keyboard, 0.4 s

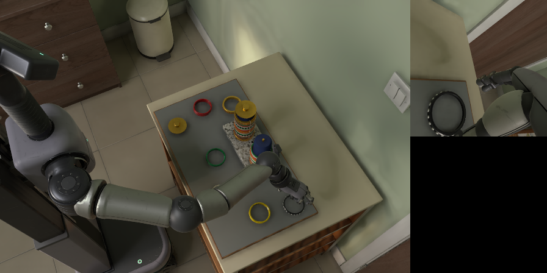R 225 1234 441, 0 100 -2, 91 -1 -41, 81, tips 13 -8 104, 20 87 105, 6 87 105, -8 34 55. Base. Camera 2117, -4 88 47, 100 5 0

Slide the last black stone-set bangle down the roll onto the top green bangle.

> d4 f27 s3 k1
